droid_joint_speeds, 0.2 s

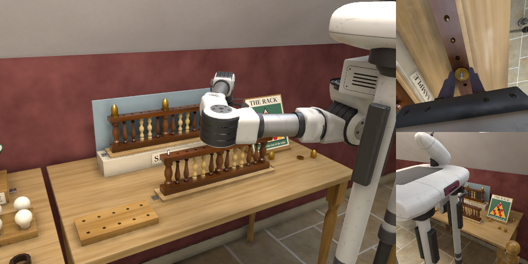R joints -67 91 84 119 87 94 50, 661 58 166, 1 0 -100, -98 20 -1, 31. Torso joints 631. Base. Camera -121 853 635, 70 -61 -36, -65 -76 3

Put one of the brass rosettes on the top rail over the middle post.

[0.02, 0.00, 0.02, -0.01, 0.00, 0.00, -0.03, 0.55, 0.000, 0.000, 0.000, 0.00]
